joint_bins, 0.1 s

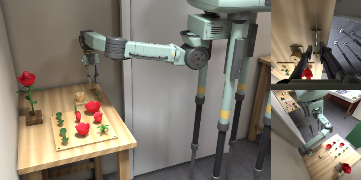R joints -6 100 96 83 80 101 4, 691 -276 70, -5 26 -97, -98 -18 0, 22. Torso joints 618. Base. Camera 696 1138 635, -16 -90 -41, -98 18 -1

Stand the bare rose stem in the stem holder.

129 127 129 128 129 127 128 47 128 128 128 128
